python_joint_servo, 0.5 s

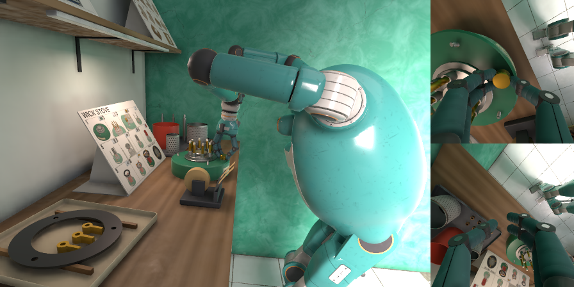R joints 120 99 -85 107 110 -96 -111, 428 -379 256, -1 -1 -100, -83 56 0, 15, tips 0 -16 145, 12 16 146, -12 15 147. L joints 120 29 -92 105 -88 69 -102, 393 -76 81, 10 -6 -99, -92 38 -11, 20, tips 0 20 144, 12 -18 146, -12 -17 146. Torso joints 434. Base. Camera 148 945 386, 26 -94 -24, -96 -27 4
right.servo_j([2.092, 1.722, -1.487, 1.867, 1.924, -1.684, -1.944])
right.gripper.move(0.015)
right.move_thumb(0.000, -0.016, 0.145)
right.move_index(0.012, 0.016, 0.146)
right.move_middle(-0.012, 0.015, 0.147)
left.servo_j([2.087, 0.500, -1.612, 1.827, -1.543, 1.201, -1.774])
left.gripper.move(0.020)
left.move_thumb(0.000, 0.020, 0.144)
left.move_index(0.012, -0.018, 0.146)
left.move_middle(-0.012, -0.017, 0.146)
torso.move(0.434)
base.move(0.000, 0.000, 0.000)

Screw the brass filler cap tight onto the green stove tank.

right.servo_j([2.094, 1.723, -1.486, 1.866, 1.925, -1.686, -1.945])
right.move_thumb(0.000, -0.017, 0.146)
left.servo_j([2.020, 0.540, -1.561, 1.801, -1.500, 1.189, -2.759])
left.gripper.move(0.005)
left.move_thumb(0.000, -0.002, 0.135)
left.move_index(0.012, 0.002, 0.139)
left.move_middle(-0.012, 0.000, 0.140)
